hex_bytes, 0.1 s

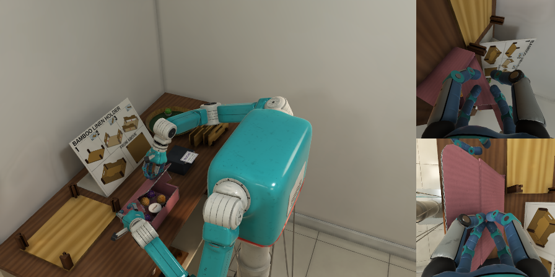R -248 1053 1157, -32 92 -24, -38 10 92, 5, tips 0 -8 124, 10 0 123, 0 10 123, -8 0 123. L -327 1112 1014, -47 37 80, -82 -51 -24, 26, tips 0 20 123, 20 0 123, 0 -20 123, -20 0 123. Base. Camera 1261, -1 60 80, 100 2 0

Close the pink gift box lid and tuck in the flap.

7B67D582F800800800FFF80080F8037EE8008018007EE80181B80080280A85D8698858198D1CBB800800800800800800800800800800800800800800800
